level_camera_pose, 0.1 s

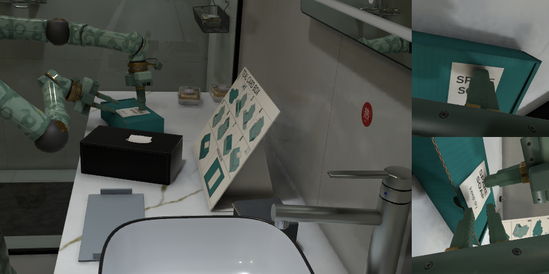R -276 570 1684, 88 40 27, 35 -91 20, 19. L -187 585 1735, 13 98 -18, 49 -22 -84, 0. Base. Camera 658, 2 37 93, 100 -5 0
R431643671588540527535409520019 L453646684513598482549478416000 B500500500

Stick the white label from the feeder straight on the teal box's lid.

R430643670580543541538410522015 L453649683512598482550478416000
